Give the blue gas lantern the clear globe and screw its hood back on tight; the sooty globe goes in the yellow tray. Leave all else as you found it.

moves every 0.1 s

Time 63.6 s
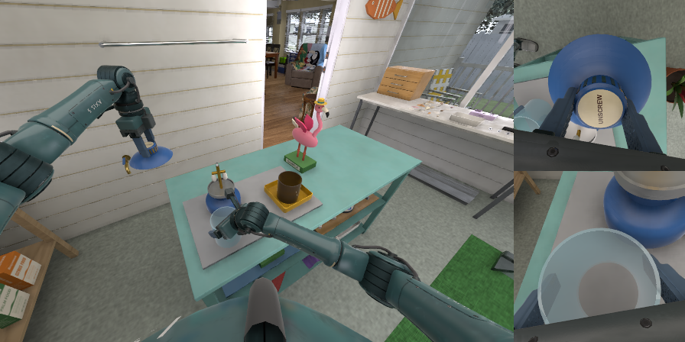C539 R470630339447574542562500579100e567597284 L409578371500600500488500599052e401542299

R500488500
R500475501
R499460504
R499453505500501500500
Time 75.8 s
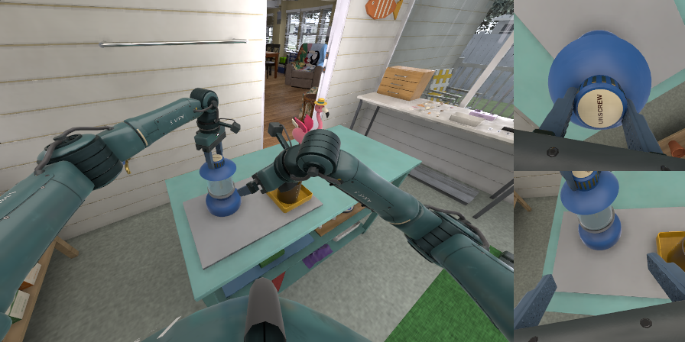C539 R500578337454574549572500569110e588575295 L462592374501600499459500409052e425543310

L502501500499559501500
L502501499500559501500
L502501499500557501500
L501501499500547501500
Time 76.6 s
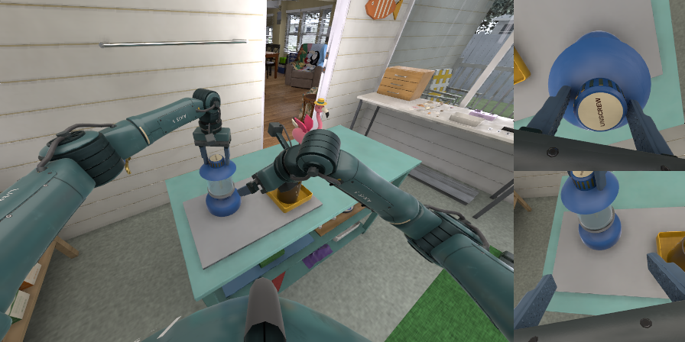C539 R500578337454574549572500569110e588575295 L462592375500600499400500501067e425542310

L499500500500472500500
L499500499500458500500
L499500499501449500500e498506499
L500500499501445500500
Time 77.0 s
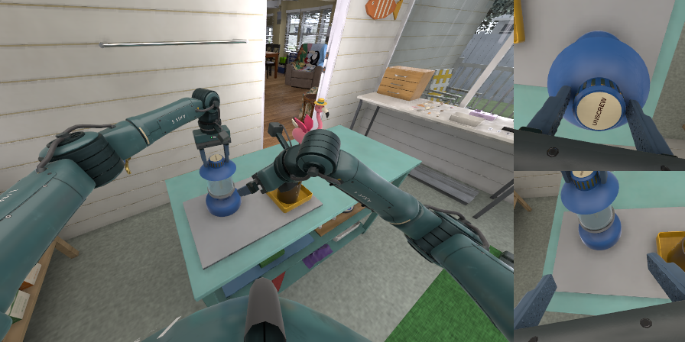C539 R500578337453574549572500569110e588576295 L462592374500600499414500448067e425543310

L500501499500443500500
L500500499500443500500
L500500499501444500500
L500500498501444500500
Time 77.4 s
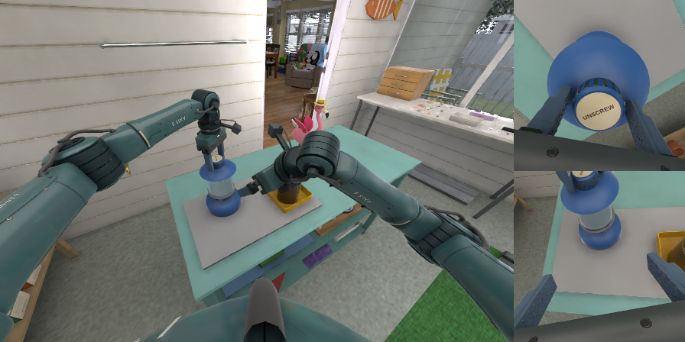C539 R500578337454574549572500569110e588576294 L462592374500600499479500402067e425545310

L500500499501443500500
L501500499501443500500
L502500499500443499500
L501500499500443499500
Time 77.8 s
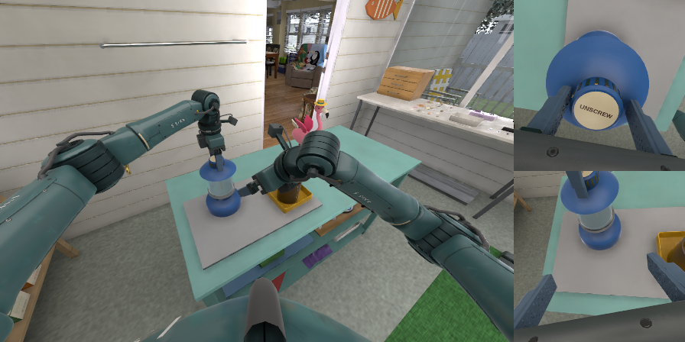C539 R500578337454574549572500569110e588576294 L463593373501600500558500418067e424546309

L501500500500443500500
L501500500501444500500
L502500501501444500500
L501500501500443500500
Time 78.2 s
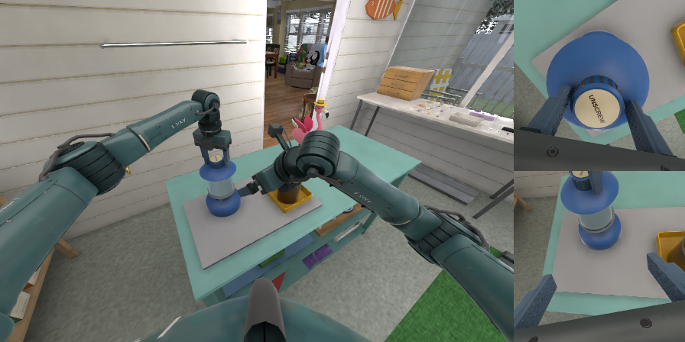C539 R500578337454574549572500569110e588576294 L463592374500600501599500487067e424547309

L502500501500443500500
L501500501501444500500
L501500501501444500500
L500500501500444500500
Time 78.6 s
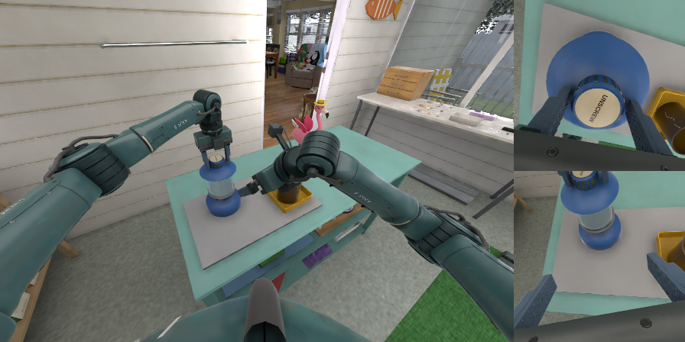C539 R500578337454574549572500569110e588576294 L463593374500600501577499564067e425548310

L500500501500443500500
L500500501501443500500
L500500501501445500500
L500500501500455499500
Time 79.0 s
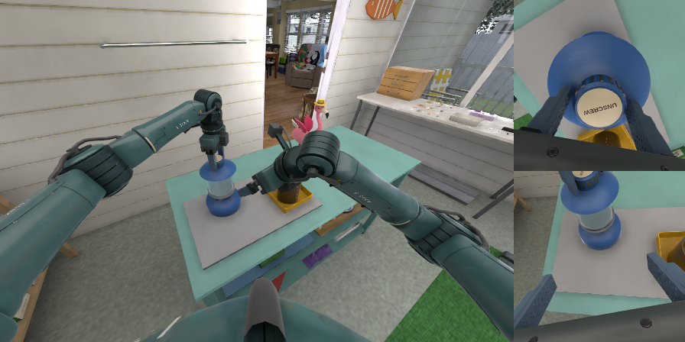C539 R500578337454574549572500569110e588576294 L464592374499600501506499600067e427549310

L499500501500467499500
L499500501500482500500
L500500500
hold
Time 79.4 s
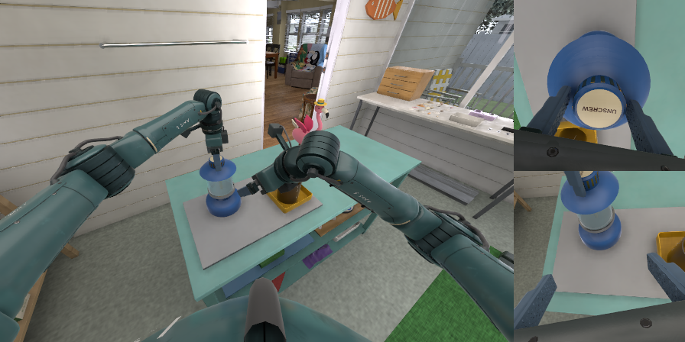C539 R500578337454574549572500569110e588576294 L463593375499600500475500597067e427549310

hold
L499500501500500500500
L498500501500500500477
hold
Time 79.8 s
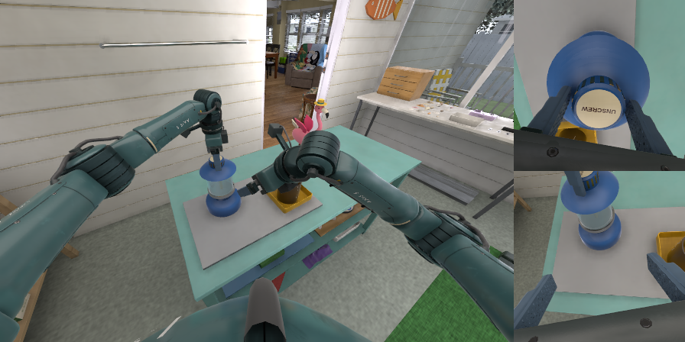C539 R500578337454574549572500569110e588576294 L463593375499600500475500597062e427549310

hold
hold
L499500502500502500500
L500500502500513500500
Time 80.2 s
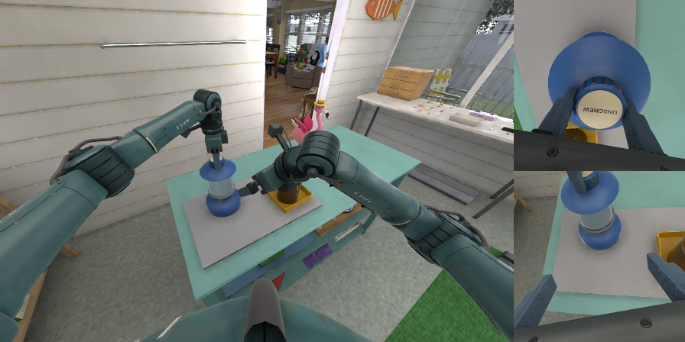C539 R500578337454574549572500569110e588576295 L463593375499600500476500597053e427549310

L500501501500528500500
L500501501500543500500
L500501501500553500500e498500500
L500501500500558500500
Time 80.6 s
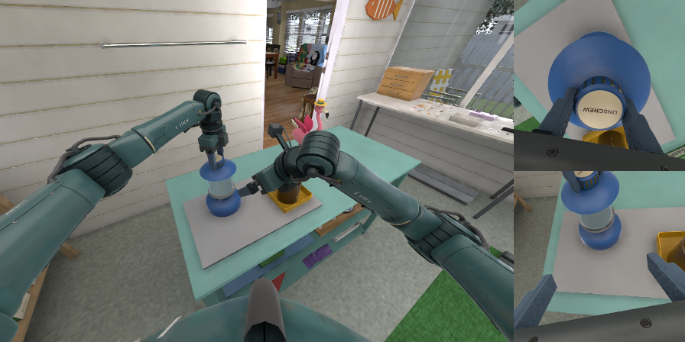C539 R500578337454574549572500569110e588576295 L463592375500600501531500595053e426548310

L500501500500560500500
L500501500499560501500
L500501500499560501500
L500501500499560501500
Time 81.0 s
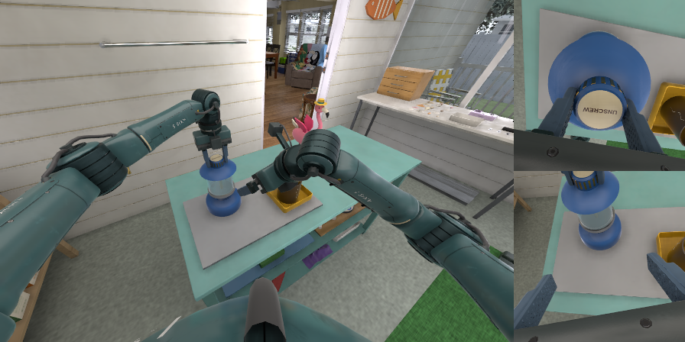C539 R500578337454574549572500569110e588575295 L463592374501600501592499538053e425547310

L500501500499560501500
L500501500499560501500
L500501500499560501500
L500501500500560501500
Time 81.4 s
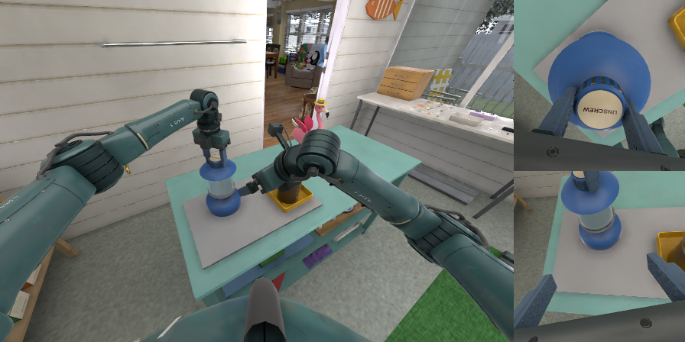C539 R500578337454574549572500569110e588575295 L462592374502600500589499455053e424546309

L500501500500560502500
L500501500500560502500
L500501500500560501500
L500501500500560501500
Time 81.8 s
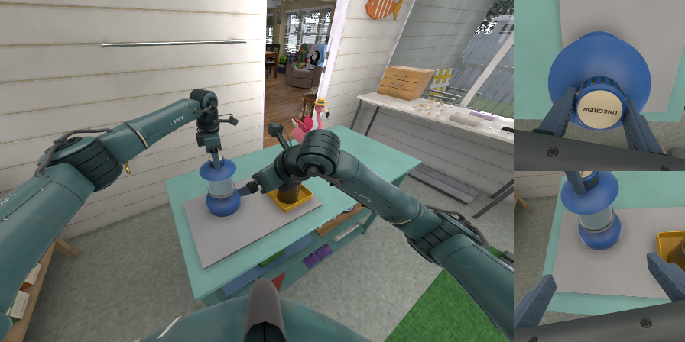C539 R500578337454574549572500569110e588575295 L462592374502600500524499403053e424544309

L500501500500560501500
L500501501500560501500
L500501501500560501500
L500501500500560501500
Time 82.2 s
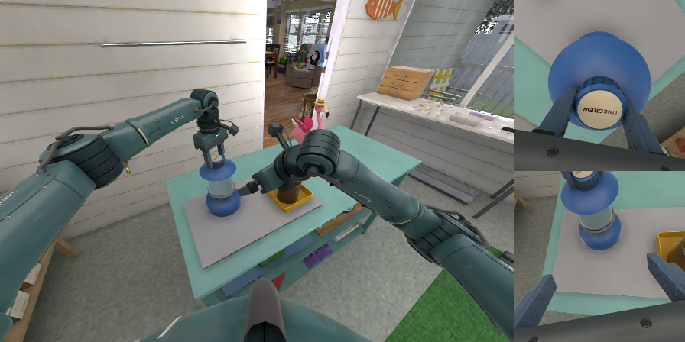C539 R500578337454574549572500569110e588575295 L462592375501600499441500419053e425543310

L500501500500559501500
L500501500500559501500
L500501501500557501500
L499501500500547501500
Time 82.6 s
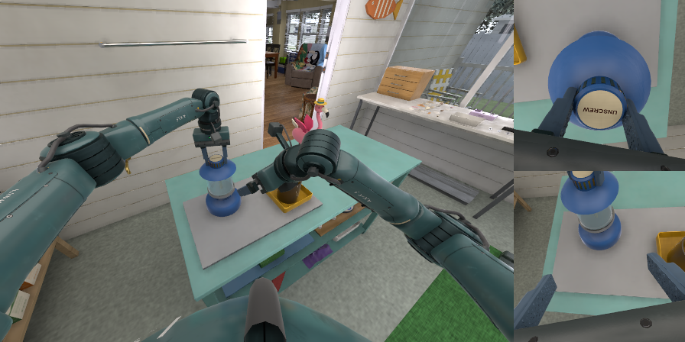C539 R500578337454574549572500569110e588575295 L462592375500600499400500491053e426542310

L499501500500534501514
L499500500500518501500
L499500500501504500500
L500499500501487500500
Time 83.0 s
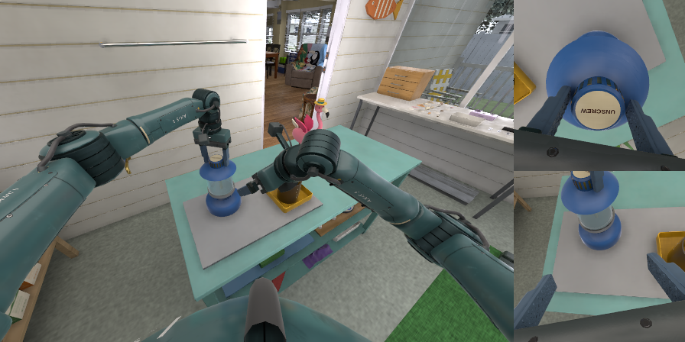C539 R500578337454574549572500569110e588575295 L462592375500600500402500522067e425542310

L499500500500472500500
L499500500500457500500
L499500499500447500500
L499500499500442500500e499505499
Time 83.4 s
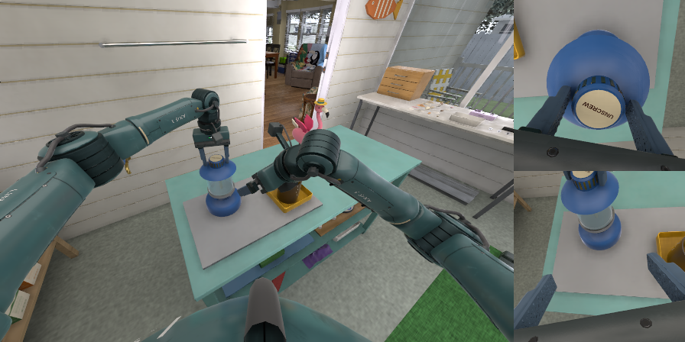C539 R500578337454574549572500569110e588575295 L462592375500600499406500466067e425542310

L500500499500440500500
L500500499501440500500
L500500499501441500500
L500500499501441500500
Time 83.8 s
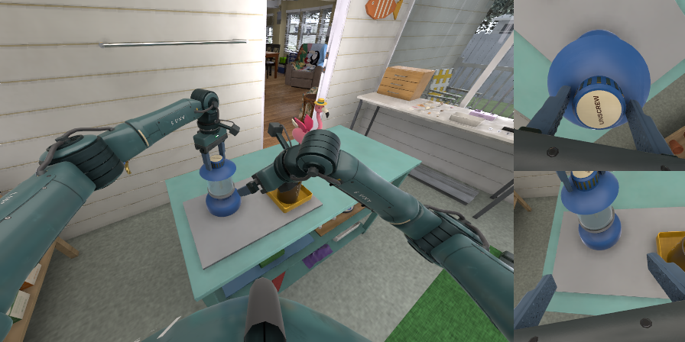C539 R500578337454574549572500569110e588575295 L462592374500600500465500406067e424544310

L501500498500441500500
L501500499500440500500
L501500499501440500500
L501500499501441500500
